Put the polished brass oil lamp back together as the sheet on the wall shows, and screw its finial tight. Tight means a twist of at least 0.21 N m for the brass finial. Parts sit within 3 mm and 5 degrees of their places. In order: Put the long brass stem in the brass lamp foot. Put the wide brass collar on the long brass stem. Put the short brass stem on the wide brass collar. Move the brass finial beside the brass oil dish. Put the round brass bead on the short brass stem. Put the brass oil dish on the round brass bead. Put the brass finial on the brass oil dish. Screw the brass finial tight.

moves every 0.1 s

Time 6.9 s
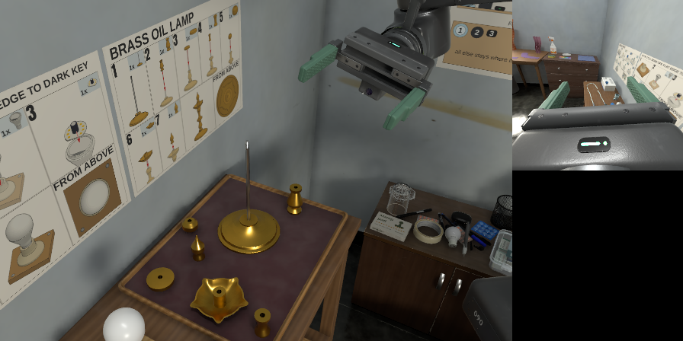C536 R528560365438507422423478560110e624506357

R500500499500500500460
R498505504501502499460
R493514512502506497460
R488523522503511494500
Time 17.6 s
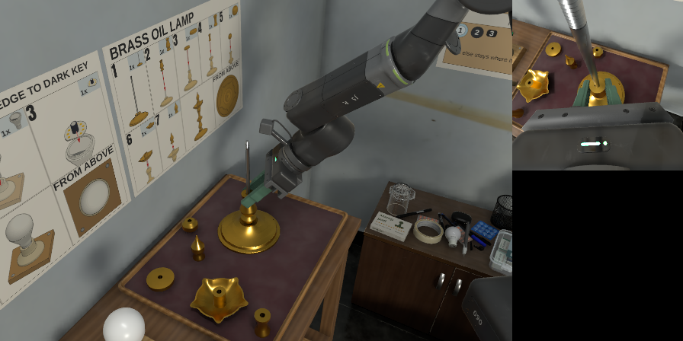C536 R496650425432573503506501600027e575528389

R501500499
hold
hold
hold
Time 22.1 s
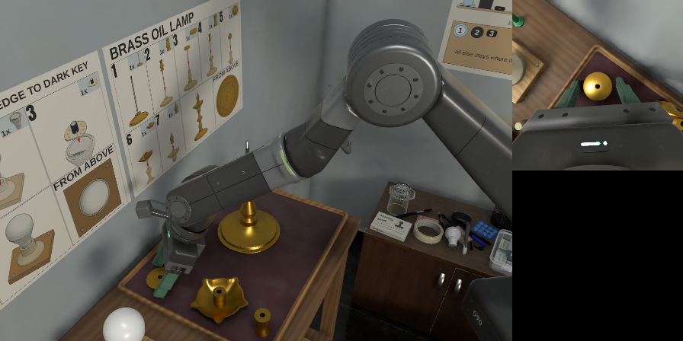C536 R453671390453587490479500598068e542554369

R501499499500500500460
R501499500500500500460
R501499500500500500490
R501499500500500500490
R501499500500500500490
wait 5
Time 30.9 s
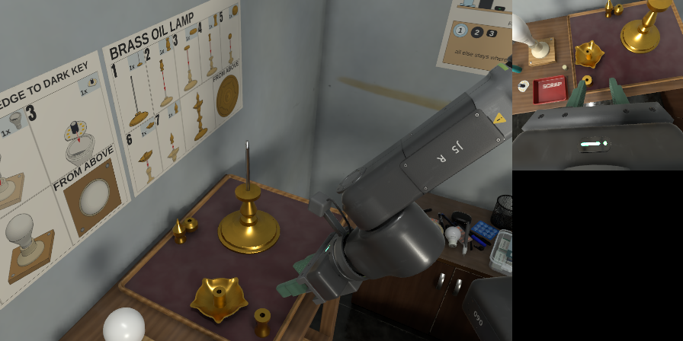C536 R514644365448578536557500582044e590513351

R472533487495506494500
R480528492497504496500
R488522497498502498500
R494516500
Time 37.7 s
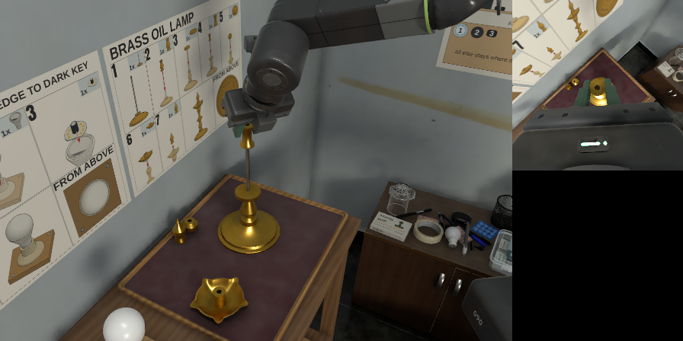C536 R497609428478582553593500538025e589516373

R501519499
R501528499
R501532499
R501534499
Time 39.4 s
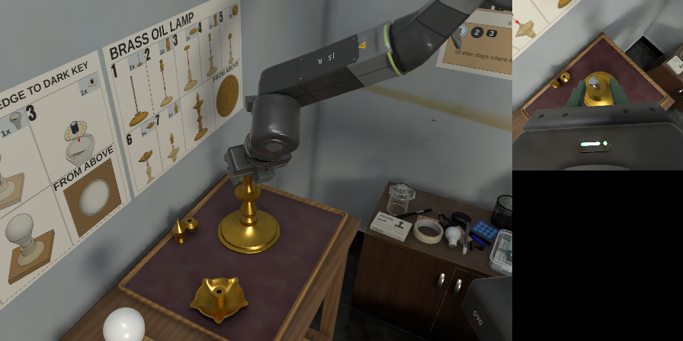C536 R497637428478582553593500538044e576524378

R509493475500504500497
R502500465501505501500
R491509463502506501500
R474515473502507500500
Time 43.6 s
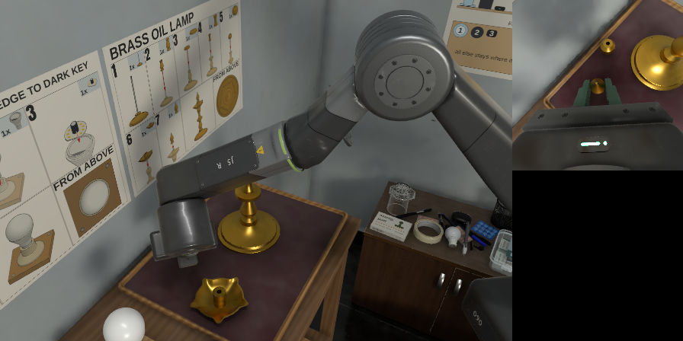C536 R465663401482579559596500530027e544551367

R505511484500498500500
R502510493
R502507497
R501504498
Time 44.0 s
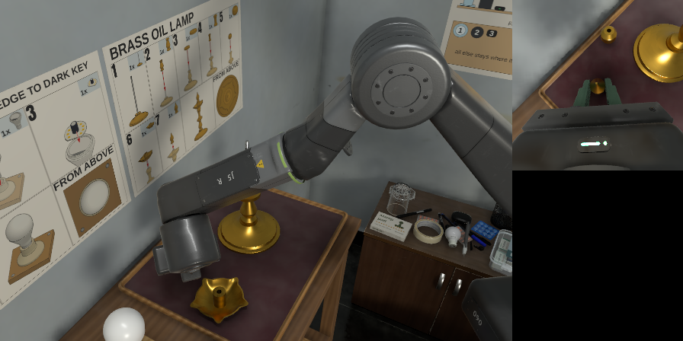C536 R466667398481579559595500531027e542552365

R501503499500500500523
hold
hold
hold
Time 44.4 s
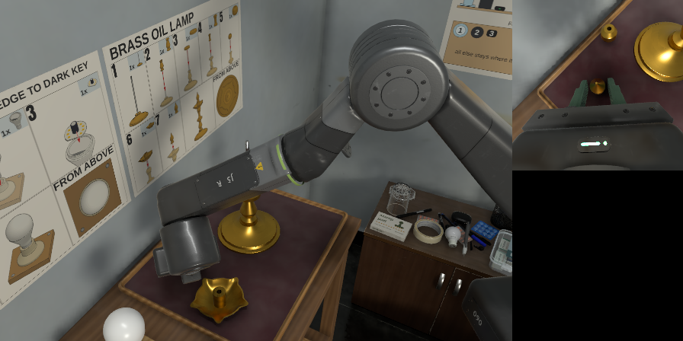C536 R466668398481579559595500531037e542553365

hold
hold
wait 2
R501488503500498500500
R501477510500496500500
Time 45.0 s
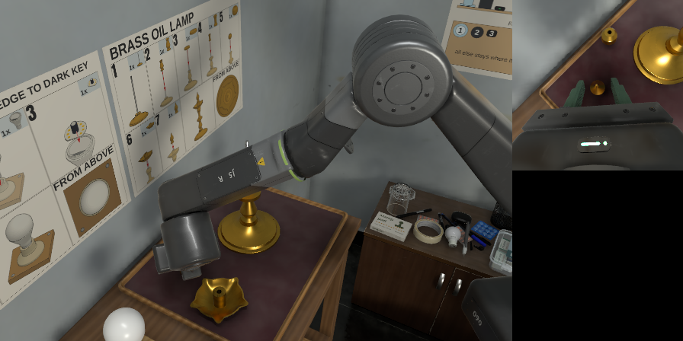C536 R466664399480579558595500533050e543551365

R501476526500494501500
R501482541501493501500
R501489547501493500500
R501496545501493500500
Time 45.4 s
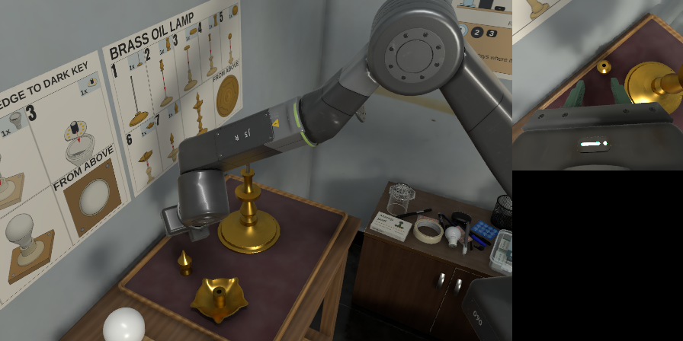C536 R466658417474578557591500542050e549546374

R500504536500495501500
R499510524
R498511513501499500500
R499508505
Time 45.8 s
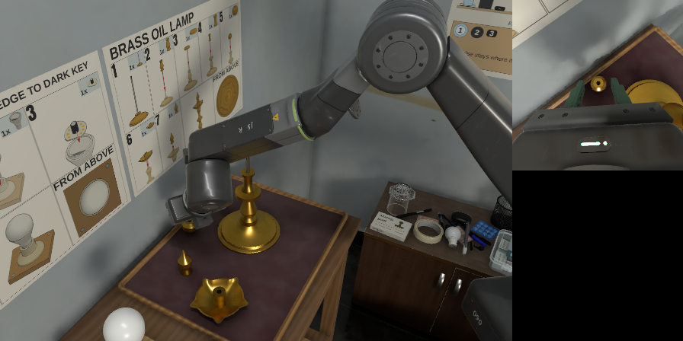C536 R465662426472578556589500546050e548550382

R500505502
R500502501
hold
R501499499
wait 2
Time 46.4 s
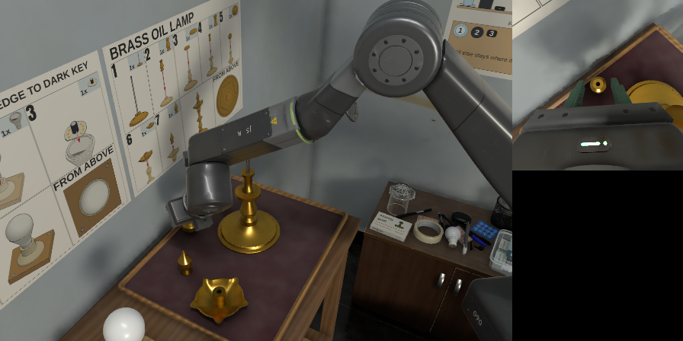C536 R465664427472578556589500545050e548551382

R500506501
R499512503
R499513504
R499509503
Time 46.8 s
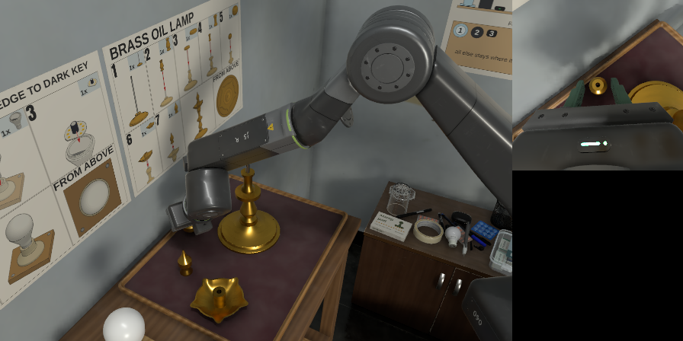C536 R465668428472578556589500545050e546554383

R500504501
R501501500
hold
R501499499500500500460
R501499499500500500460
R501499499500500500460
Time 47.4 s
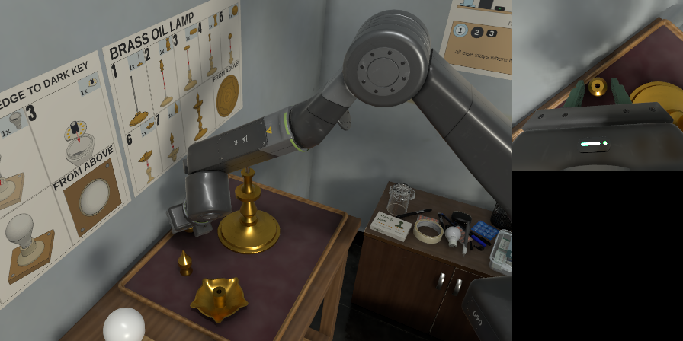C536 R464669429472578556589500545050e545555384

hold
hold
R501499499500500501465
hold
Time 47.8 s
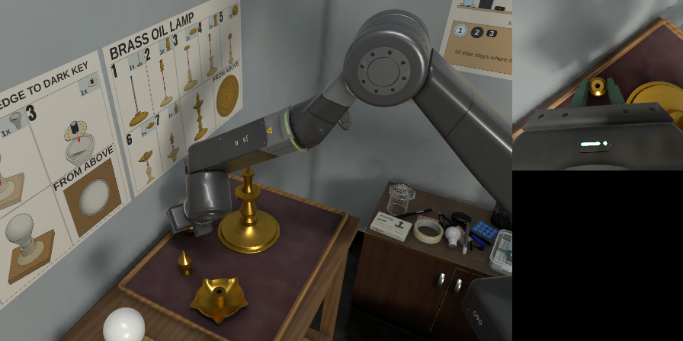C536 R465669429471578556589500545035e545555384

hold
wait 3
R501486499500499500500
R502472499500498500500
R506458499500498500500
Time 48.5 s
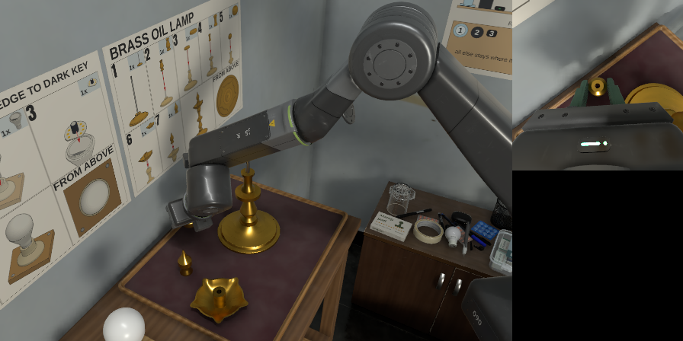C536 R465664429471578555588500547035e548551383

R510450499500497500500
R512446499500497500500
R513446499500497500500
R513448499500497500500
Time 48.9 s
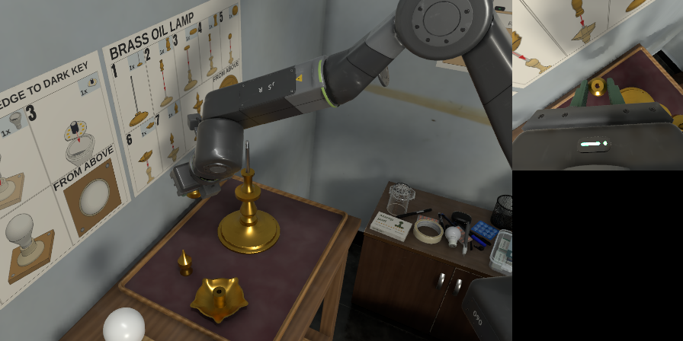C536 R469642428468578554586500551035e560537381

R514448498500497500500
R515447498500497500500
R517448498500497500500
R519449499500497500500
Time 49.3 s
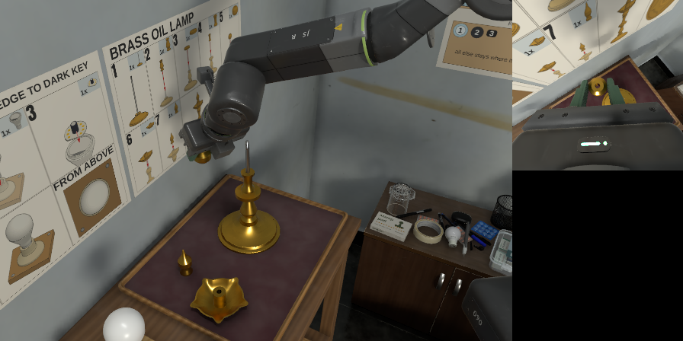C536 R476619428466578552584500555035e574525377

R523453498500496500500
R531465497500496500500
R538479497500497500500
R535494498500498500500
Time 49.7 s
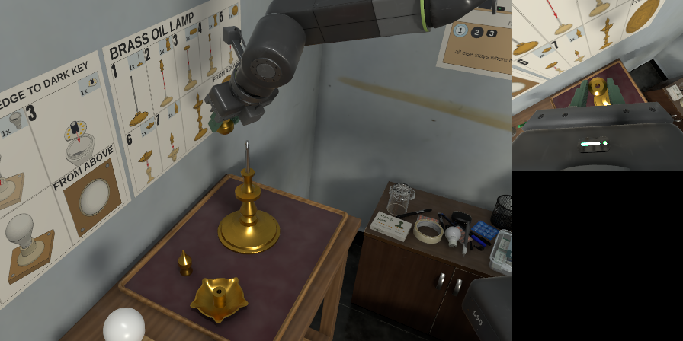C536 R489604427463578550580500559035e590515373

R526505498
R516509498
R509508499
R505505499
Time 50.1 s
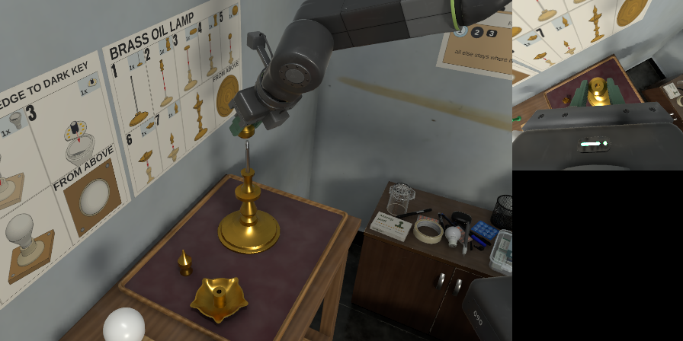C536 R496607427462578550580500560035e595513372

R503503499
R502500499
hold
hold
R501499499
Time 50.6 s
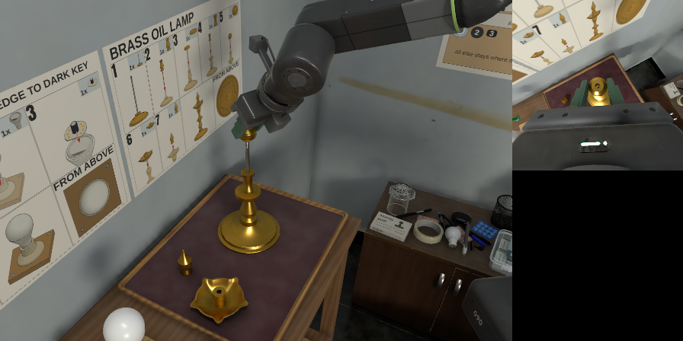C536 R497608427463578550580500560035e595513372

R501500499501499501500
R502502499
R502503499
R501504499
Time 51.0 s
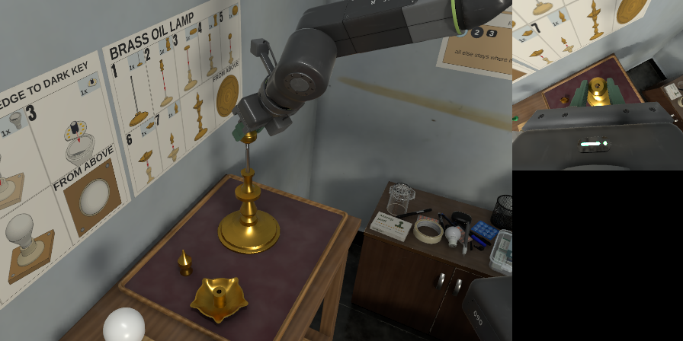C536 R497610427461577550580500561035e595513372

R501505499
R501505500
R501503500
R501501499
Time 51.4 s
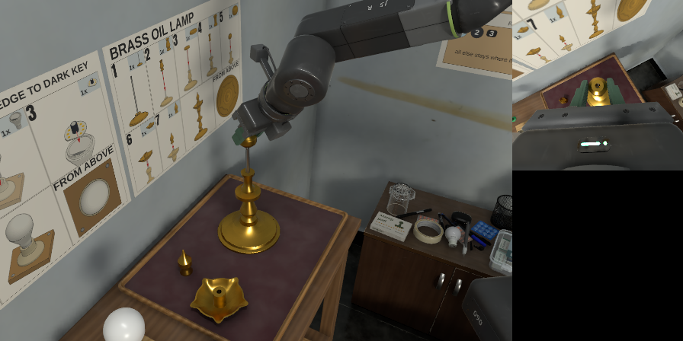C536 R497612427461577550580500561035e593514372

hold
hold
R501511499
R501524499
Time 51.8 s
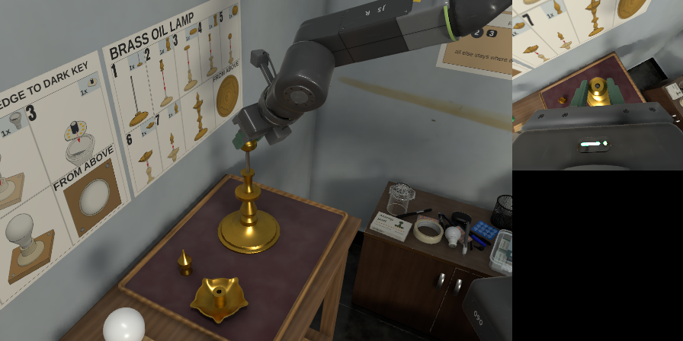C536 R497616427462577550580500561035e592515373

R501529499
R501528499
R501521499
R501513499500500500515
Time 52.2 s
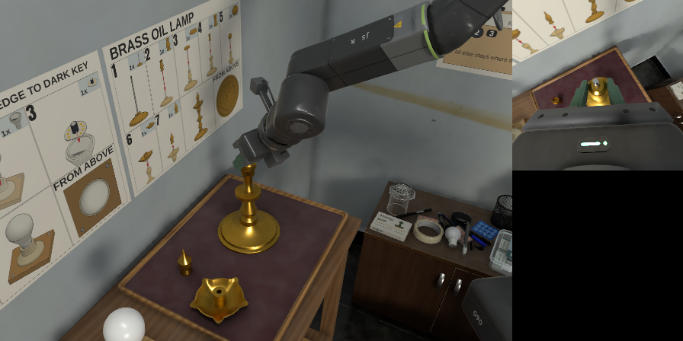C536 R497627427462577550580500560035e586518376

R502505499
hold
hold
hold
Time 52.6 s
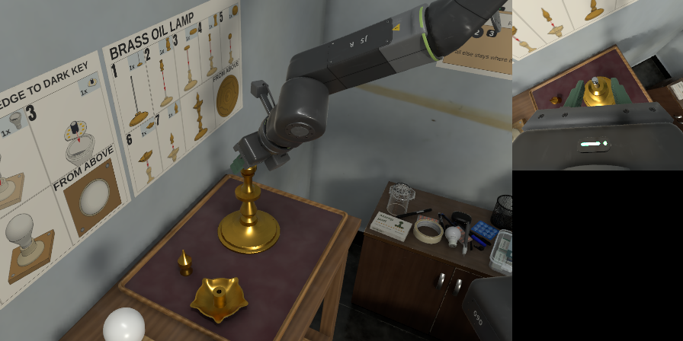C536 R497628427462578550580500560050e585518376

hold
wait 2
R508494490
R515487481502499501500
R515474478505496505500
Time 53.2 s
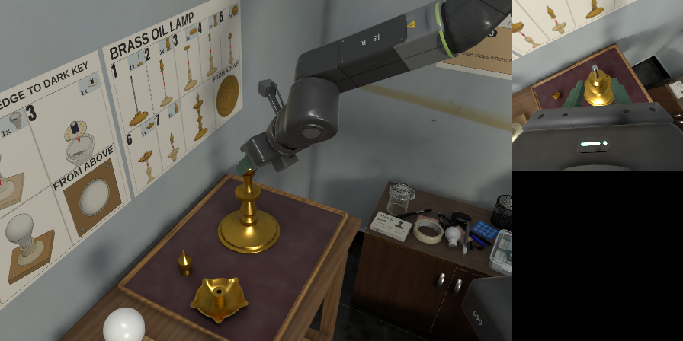C536 R501624422460576551579500562050e589516373

R512464482508494507488
R507459490511492509500
R501459497512491510500
R498459500511491511500
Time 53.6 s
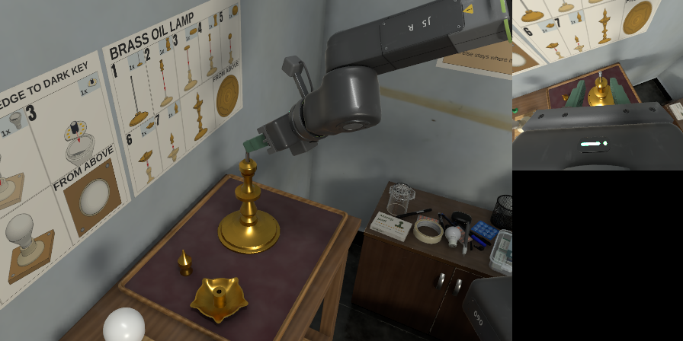C536 R503606418443560556570500571038e603510365

R497459500511490512500
R497459499510490512500
R497462496509490512500
R495476491507487509500
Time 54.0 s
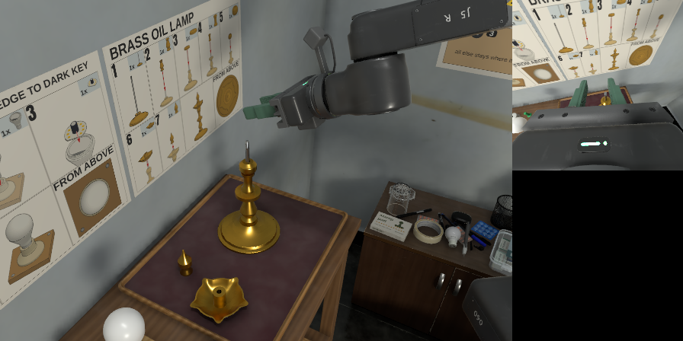C536 R501590417425540553558501582038e613507360

R492493484503484504500
R490506479500483500500
R490514477500482498500
R490522475499482496500
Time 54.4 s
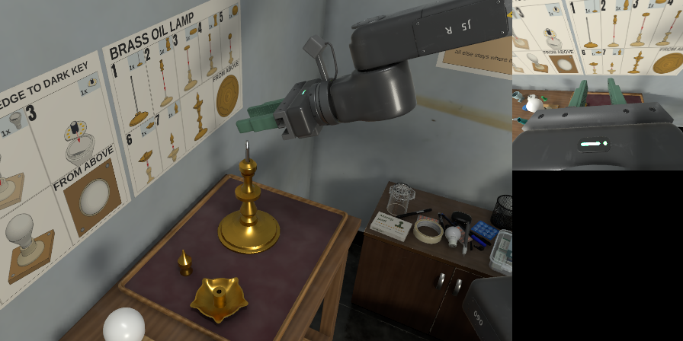C536 R497593409415539534537500593038e612507360

R491529475498484494500
R492537475497487489500
R493544476497489485500
R492546476498491484500
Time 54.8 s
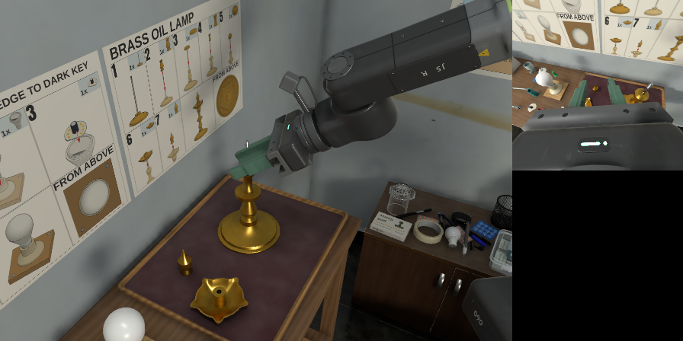C536 R493611397418556512515500599038e602510362

R494548477498492484500
R494548477498492484500
R495547478499491484500
R495547478500491483500
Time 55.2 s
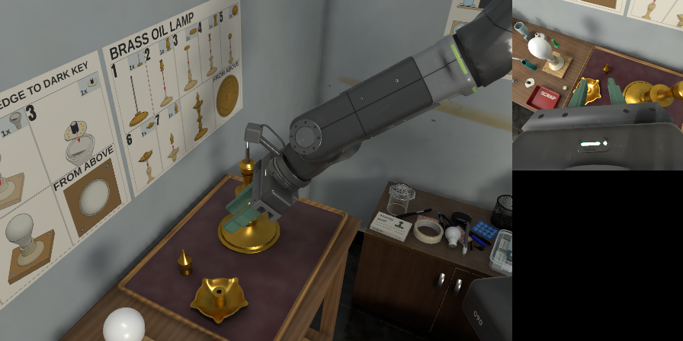C536 R490630388432573502503500600038e585516361

R495546478500492483500
R495545479501492485500
R496544481501492487500
R496538486501494490500
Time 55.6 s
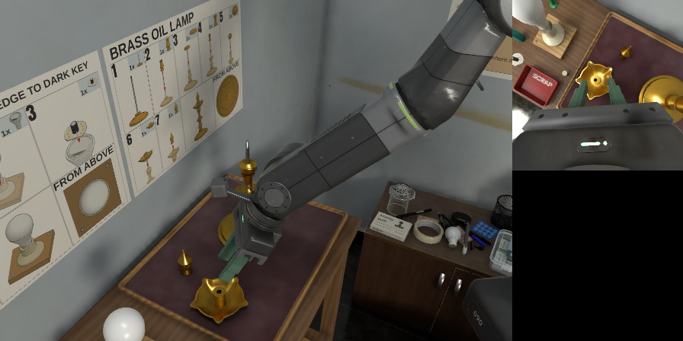C536 R487651379451587495491500600038e568525360

R496529492501497494500
R498518496
R499511498
R499506499500500500500
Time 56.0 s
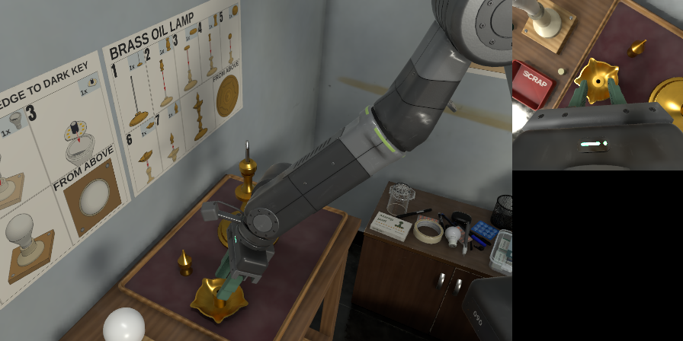C536 R486661377456590495488500599038e561531359

R500503500
R501501500
R501500500
hold
hold
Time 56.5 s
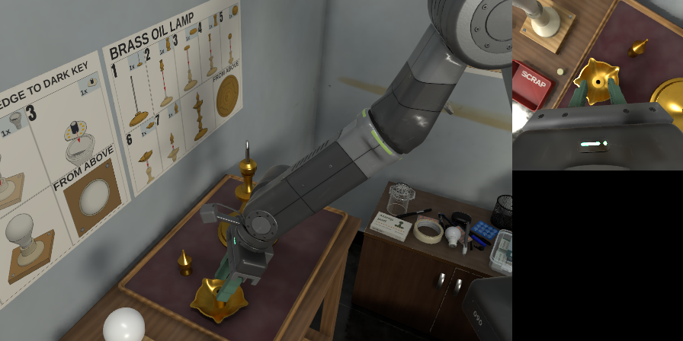C536 R485662377456590495488500599038e560532359

R499507499
R497514499
R497515500
R498511500
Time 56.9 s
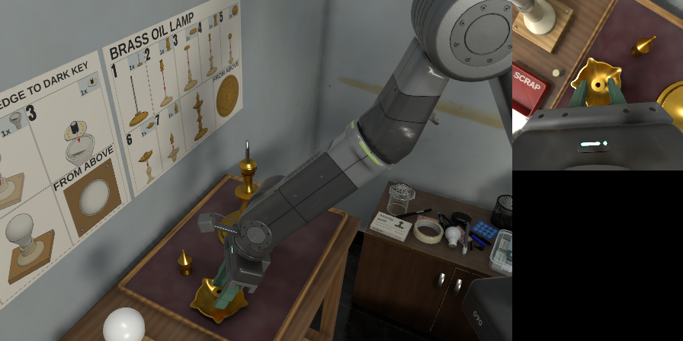C536 R484667377456590495488500599038e556535359

hold
R501501499
R501500500500500500462
hold
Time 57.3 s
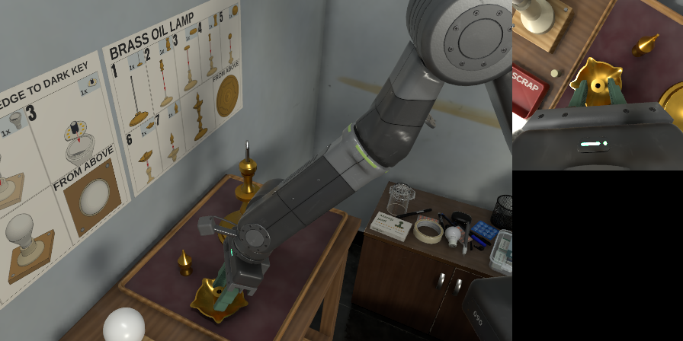C536 R484668377456590495488500599038e555536360

hold
hold
R501499499
hold
hold
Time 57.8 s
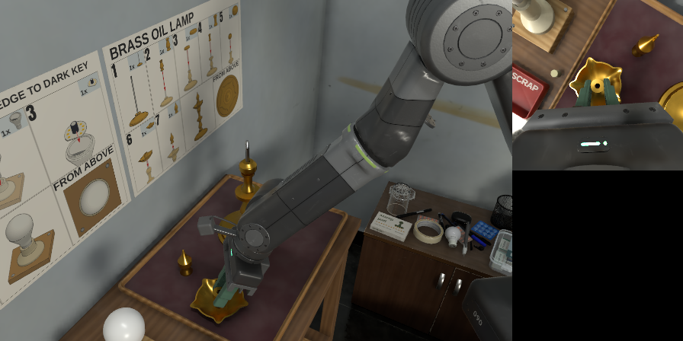C536 R484668377456590495488500599022e555536360

hold
R501486501500497500500
R502472502500494500500
R503459507500492500500
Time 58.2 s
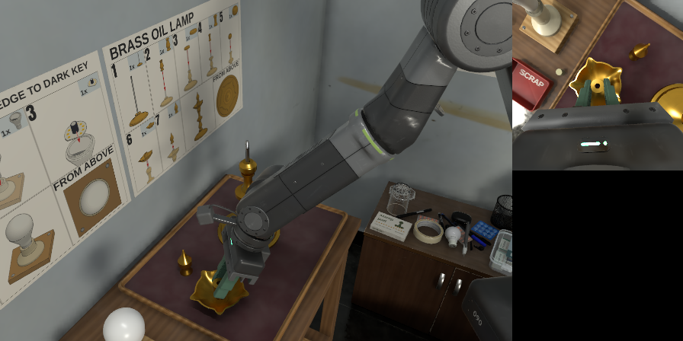C536 R484661378457590492482500598022e559533360

R504452512500490500500
R505449516500489500500
R505449517500488500500
R505449518500489501500
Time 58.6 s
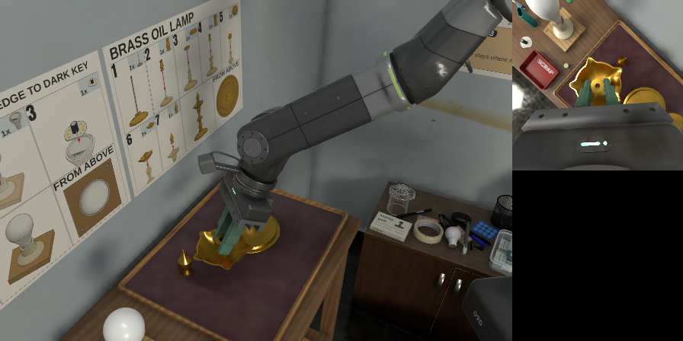C536 R486639385459590485466500594022e571524364

R506449519500489501500
R506450519500488500500
R506451520500488500500
R507453523500489500500
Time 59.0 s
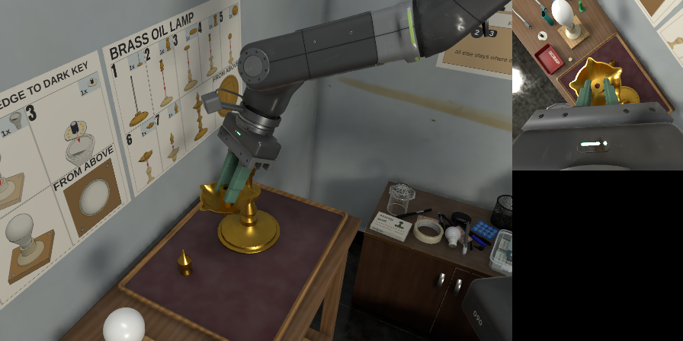C536 R489617394462590478450500586022e581518367

R508455527500488500500
R509460532500487500500
R511468538500487500500
R512483542499489500500
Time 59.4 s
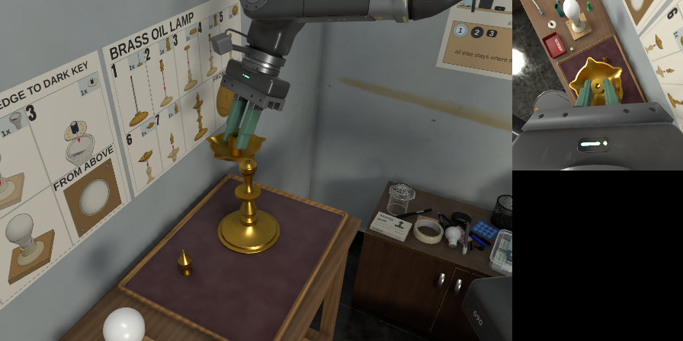C536 R493602409467590471434500575022e585518373

R512496543500490500500
R510505535500492500500
R508508525500495501500
R505508514
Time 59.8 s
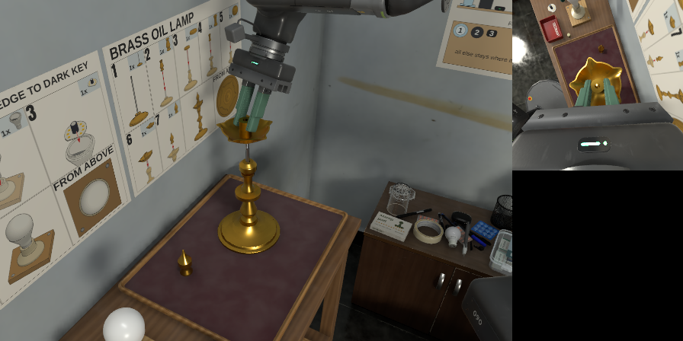C536 R497605423470590467427500568022e581522382

R503506507
R502504503
R502502502
hold
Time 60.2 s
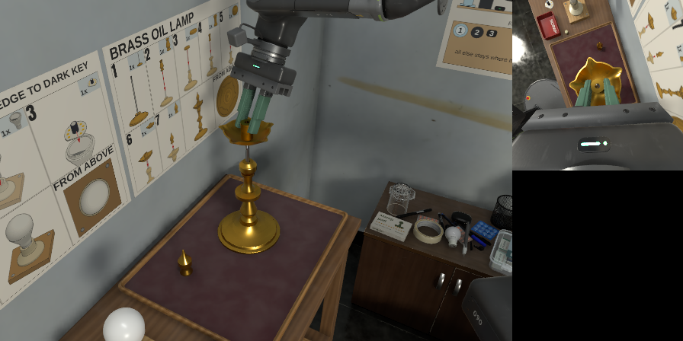C536 R497607425470590468427500568022e580523384

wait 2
R501499499
R501500499
R502501499
R502503499
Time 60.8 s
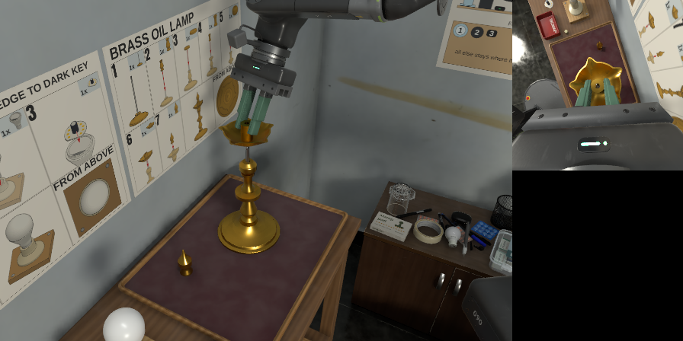C536 R497608425470590468427500568022e580523384

R501504499
R501504499
R501504499
R501503499
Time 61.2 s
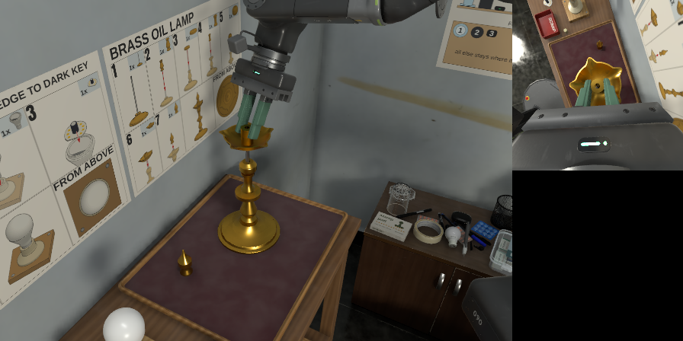C536 R497610425470590468427500568022e580524384

hold
hold
hold
R502506499
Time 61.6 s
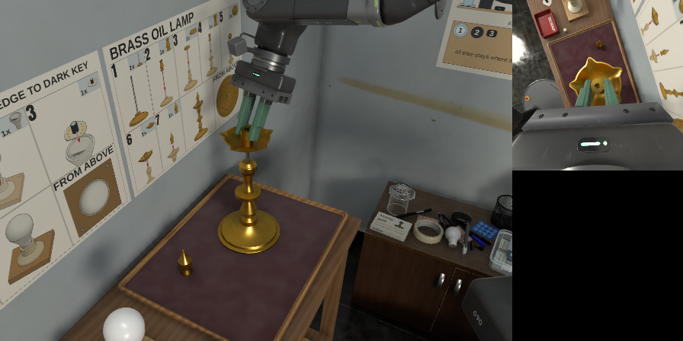C536 R497611425470590468427500568022e579524385

R502514499
R501517500
R501514499
R501510499
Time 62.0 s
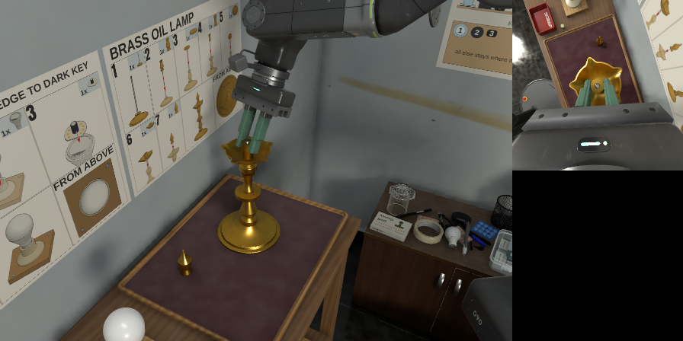C536 R497619425470590468427500568022e578526386

R501507499500500500516
R501504499
hold
hold
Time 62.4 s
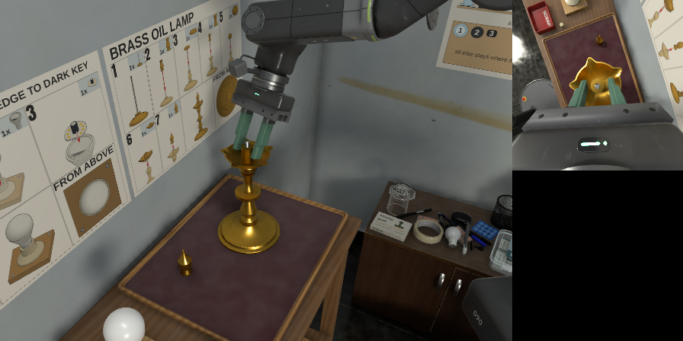C536 R497620425470590468427500568038e577526386

hold
hold
R505489502502496499500
R508479503503491497500
R508475496504487497500
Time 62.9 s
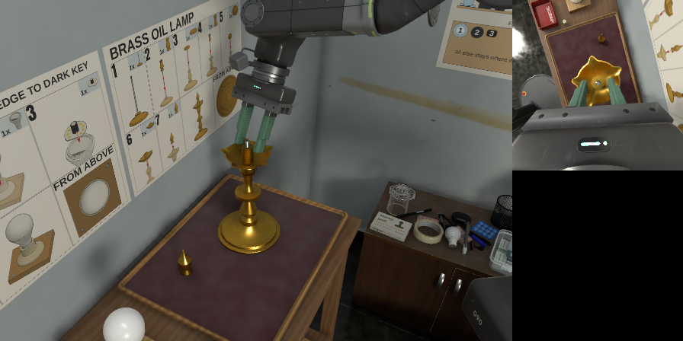C536 R499616426474591468423500563038e578526386

R505478485505484497504
R501485471506483496500
R497493462506483496500
R492502460506482497500
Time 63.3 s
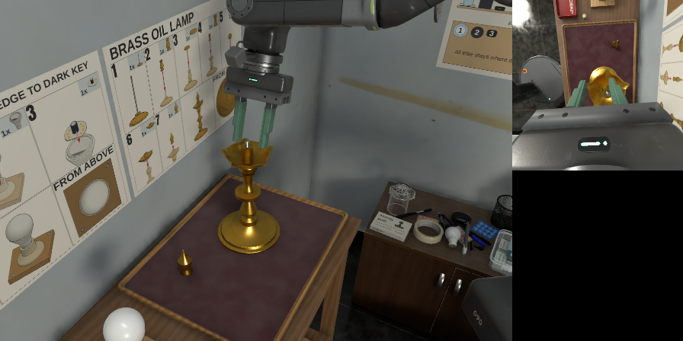C536 R499609415487595471409500542042e577523379

R489510464506482498500
R485518471507483498500
R482523477507483499500
R480528483506483499500
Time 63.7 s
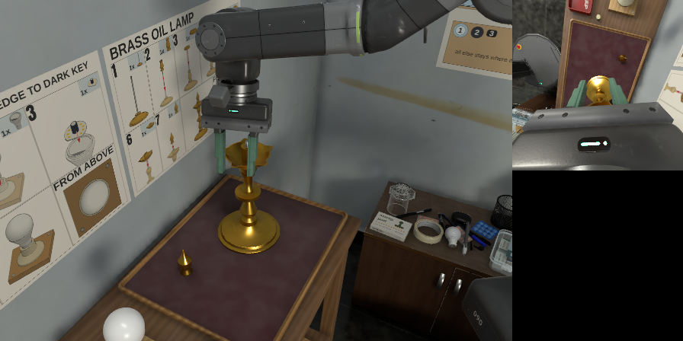C536 R492617402497598478401500516042e570526372

R478532488506483500500
R476536492507483500500
R475538494507483501500
R474540495507483501500
